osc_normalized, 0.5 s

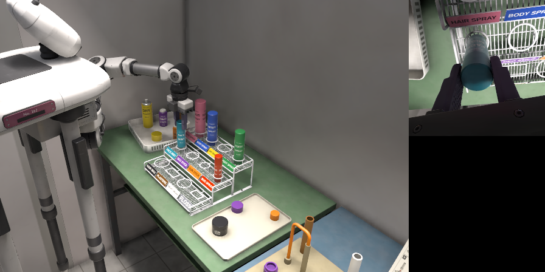R 618 -99 190, 1 0 -100, -11 -99 0, 34. Base. Camera -381 -1081 958, 66 56 -51, 65 -76 1

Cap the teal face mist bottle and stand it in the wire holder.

[-0.003, 0.002, -0.141, 0.000, 0.000, 0.000, 0.61, 0.000, 0.000, 0.000]
